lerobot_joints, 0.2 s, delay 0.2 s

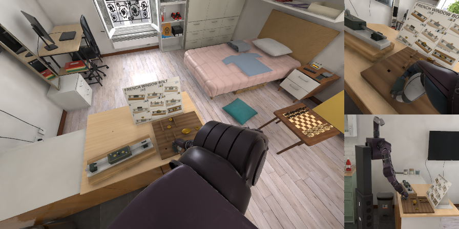R joints -28 46 -29 91 -41 -14 117, 255 -259 38, 10 36 -93, 96 -28 0, 20, tips 13 16 105, 12 61 105, 5 36 56, -8 34 50, -18 33 45. Torso joints 919. Base. Head -48 55. Camera 97 -57 810, 39 -42 -82, -74 -67 0
{"j1.pos": -27.6, "j2.pos": 46.2, "j3.pos": -29.0, "j4.pos": 91.3, "j5.pos": -41.0, "j6.pos": -13.9, "j7.pos": 116.7, "grip.pos": 25, "thumb_x.pos": 12.6, "thumb_y.pos": 16.2, "thumb_z.pos": 104.6, "index_x.pos": 11.8, "index_y.pos": 61.0, "index_z.pos": 105.1, "middle_x.pos": 5.3, "middle_y.pos": 36.5, "middle_z.pos": 56.1, "ring_x.pos": -8.2, "ring_y.pos": 34.0, "ring_z.pos": 50.2, "little_x.pos": -17.6, "little_y.pos": 32.6, "little_z.pos": 45.4, "t1.pos": 919.5, "forward.pos": 0.0, "left.pos": 0.0, "turn_left.pos": 0.0, "pan.pos": -47.9, "tilt.pos": 54.9}

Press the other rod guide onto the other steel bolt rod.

{"j1.pos": -23.5, "j2.pos": 54.1, "j3.pos": -36.5, "j4.pos": 102.3, "j5.pos": -31.8, "j6.pos": -24.4, "j7.pos": 115.4, "grip.pos": 6, "thumb_x.pos": 13.9, "thumb_y.pos": 36.1, "thumb_z.pos": 99.6, "index_x.pos": 14.8, "index_y.pos": 41.2, "index_z.pos": 99.9, "middle_x.pos": 5.3, "middle_y.pos": 37.5, "middle_z.pos": 52.8, "ring_x.pos": -8.1, "ring_y.pos": 34.9, "ring_z.pos": 47.1, "little_x.pos": -17.5, "little_y.pos": 33.6, "little_z.pos": 43.9, "t1.pos": 919.5, "forward.pos": 0.0, "left.pos": 0.1, "turn_left.pos": 0.0, "pan.pos": -47.9, "tilt.pos": 55.0}
